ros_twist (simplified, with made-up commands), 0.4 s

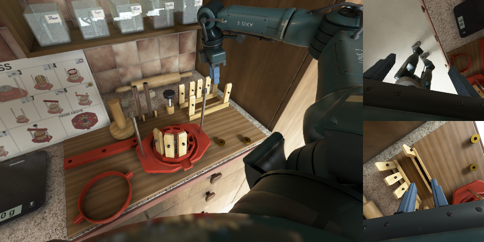R 459 -488 1086, -7 -18 -98, -90 44 -2, 30. L 282 281 1244, 0 0 -100, 65 -76 0, 110. Base. Head -38 45. Camera 94 -50 1410, 56 -44 -70, -61 -79 0

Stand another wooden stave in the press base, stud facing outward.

right_twist: {linear: {x: -0.013, y: -0.186, z: -0.028}, angular: {x: -0.19, y: 0.08, z: 0.58}}
right_gripper: {position: 0.030}
left_twist: {linear: {x: 0.000, y: 0.000, z: 0.000}, angular: {x: 0.00, y: 0.00, z: 0.00}}
left_gripper: {position: 0.110}
cmd_vel: {linear: {x: 0.000, y: 0.000}, angular: {z: 0.000}}
head: {pan: 0.00, tilt: 0.00}
